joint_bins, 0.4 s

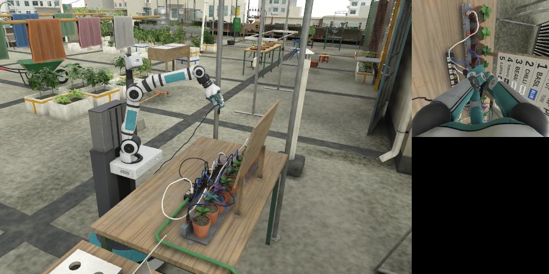R joints -26 2 74 -2 69 77, 582 250 405, 52 22 -82, 59 -79 17, 13, tips 0 11 141, 5 19 145, -11 13 142, -14 -6 145, 2 -3 146. Torso joints 480. Base. Camera 1231 -1438 983, -37 84 -40, 91 42 3

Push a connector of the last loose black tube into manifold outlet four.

104 136 140 137 120 193 104 128 128 128 128 128 128 128 128 128 128 128 128 128 128 128 128 128 128 128
